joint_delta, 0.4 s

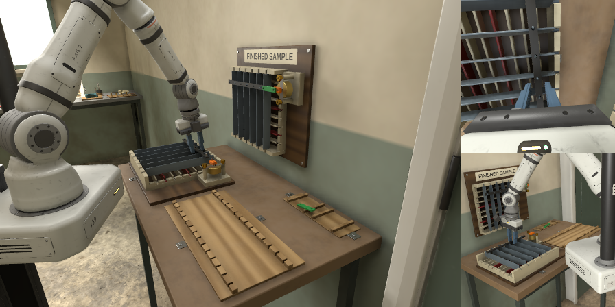R joints -52 31 114 -5 29 -60, 379 394 76, 10 6 -99, 89 45 12, 28. Torso joints 518. Base. Camera 493 -622 423, 1 94 -34, 100 -2 -3

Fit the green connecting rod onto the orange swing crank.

R508481498506520486500 B500500500
